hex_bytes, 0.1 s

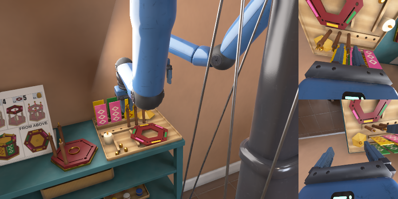R 29 446 1077, 0 100 0, -91 0 -42, 94. L -134 530 988, -6 99 16, -93 0 -37, 28. Base. Camera 1450, -2 44 90, 100 5 0

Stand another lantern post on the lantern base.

800800800800800800000813800850800800800B47800800800
